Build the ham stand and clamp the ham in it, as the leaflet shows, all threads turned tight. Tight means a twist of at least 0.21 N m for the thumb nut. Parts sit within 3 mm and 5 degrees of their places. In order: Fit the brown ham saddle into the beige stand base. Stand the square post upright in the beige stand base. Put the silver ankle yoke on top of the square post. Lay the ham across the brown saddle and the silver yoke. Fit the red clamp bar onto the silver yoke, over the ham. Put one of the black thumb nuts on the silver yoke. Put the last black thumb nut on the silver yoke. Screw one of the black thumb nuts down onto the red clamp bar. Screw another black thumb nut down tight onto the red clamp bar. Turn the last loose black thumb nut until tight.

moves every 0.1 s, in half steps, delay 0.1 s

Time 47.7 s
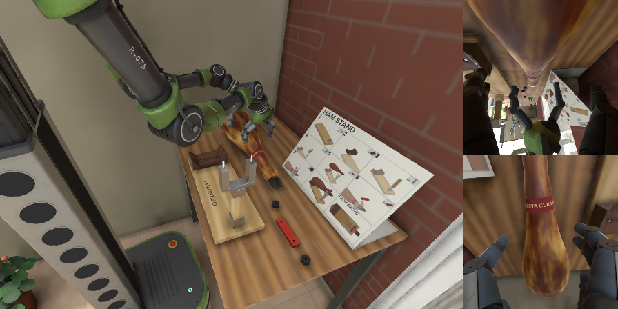C538 R527631453492598517406498466104t500439646i512560647m488560647e466565367 L517623478535581453592481535126t500592636i512409638m488409638e412570447

hold
hold
hold
R498514502
R495528503
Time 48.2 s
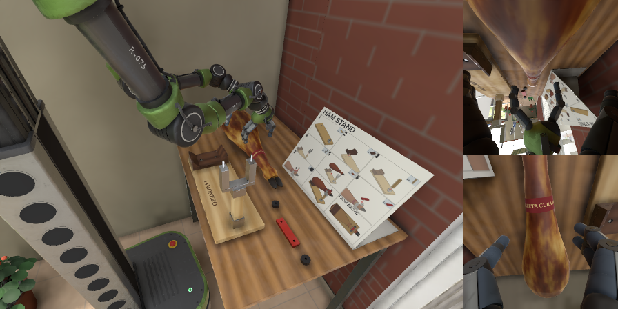C538 R527631453492598517406498466104t500439646i512560647m488560647e466565367 L517623478535581453592481535126t500603627i512398629m488398629e412570447

R495550507
R492568509
R492578513
R492580513t500504500i500496500m500496500
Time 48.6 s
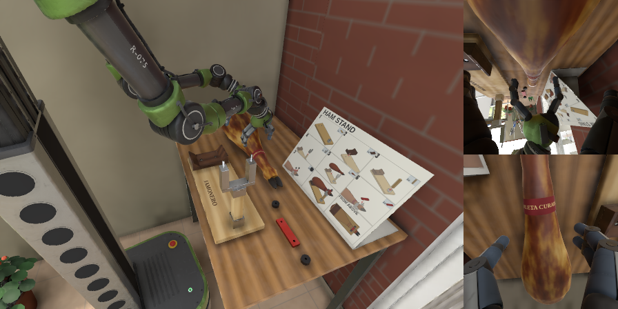C538 R526637455492598517406498466104t500439646i512560647m488560647e467564369 L517623478535581453592481535126t500603627i512398629m488398629e412570447

R492572511502498500500t500511500i500488500m500488500
R492564509t500511500i500488500m500488500
R495548507t500511500i500488500m500488500
R495534503500500500500t500511500i500488500m500488500
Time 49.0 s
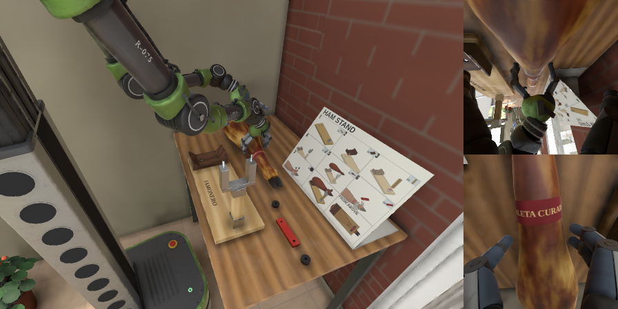C538 R525649457492598517406498466086t500448646i512551647m488551647e469561374 L517623478535581453592481535126t500603627i512398629m488398629e412570447

R498518502t500511500i500488500m500499500
Rt500507500i500490500m500501500
Rt500511499m500489500
Rt500523496i500484498m500478498
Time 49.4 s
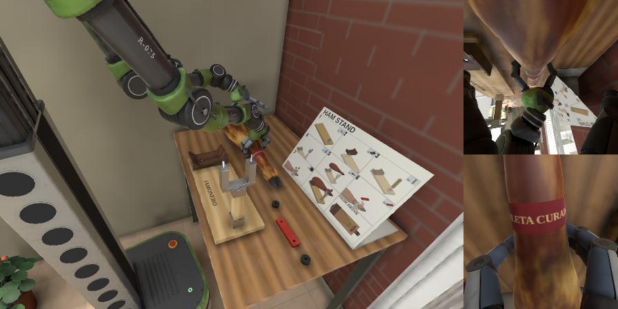C538 R525653457492598517406498465071t500456646i512541647m488548646e471560377 L517623478535581453592481535126t500603627i512398629m488398629e412570447

Rt500533491i500475495m500472496
Rm500474496
Rt500534490i500473494m500471495 L498500498
Rt500533491i500472494m500470495
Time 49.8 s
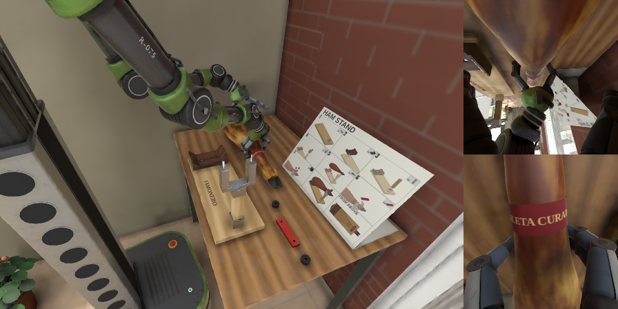C538 R525653457492598517406498466066t500459645i512540646m488545646e471559377 L517623478535581453592481535126t500603627i512398629m488398629e412570447

hold
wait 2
R498498500
R498494498498500498500
R501490494496500497500
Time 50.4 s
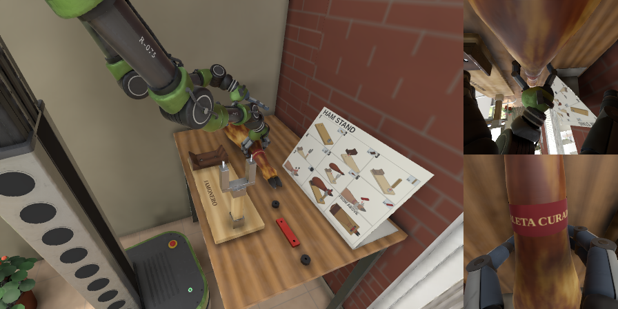C538 R525653457491598517406498466066t500460645i512540646m488545646e471559377 L517623478535581453592481535126t500603627i512398629m488398629e412570447

R505482485492500497500
R508474473489498494500
R515468456485498493500
R524458441481498491500
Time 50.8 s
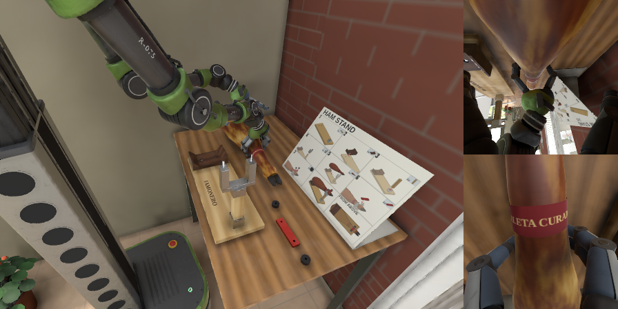C538 R525651456492599513406497466066t500460645i512540647m488545647e470560377 L517623478535581453592481535126t500603627i512398629m488398629e412570447

R529456422483498491500
R533460410485498492500
R536468405489498494500
R538474405491498494500
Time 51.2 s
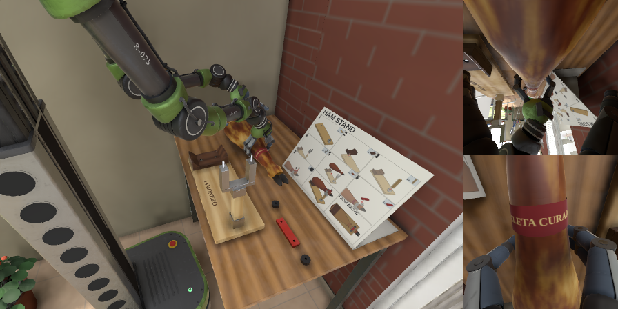C538 R528647446496600504406498466066t500460645i512540647m488545646e468564371 L517623478535581453592481535126t500603627i512398629m488398629e412570447

R540480405
R540484403
R538486401
R538488401
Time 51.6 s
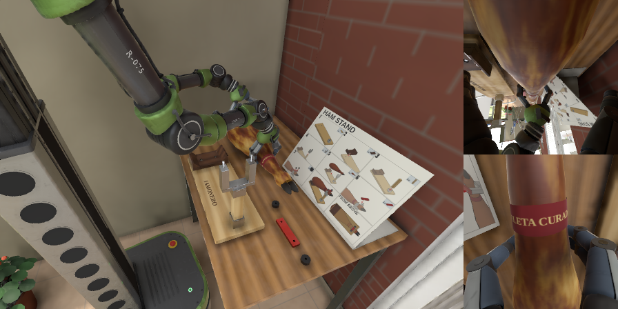C538 R533645433497600502406497466066t500460645i512540647m488545646e465567362 L517623478535581453592481535126t500603627i512398629m488398629e412570447

R538488403
R537488407498498498500
R534488416
R530486426
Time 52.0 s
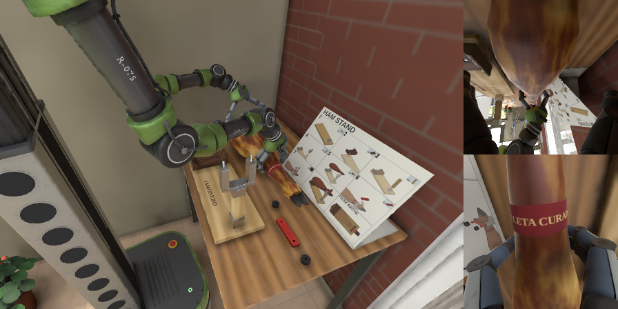C538 R538645420497600501406497467066t500460645i512540647m488545646e463570354 L517623478535581453592481535126t500603627i512398629m488398629e412570447

R524488441
R520486455
hold
hold
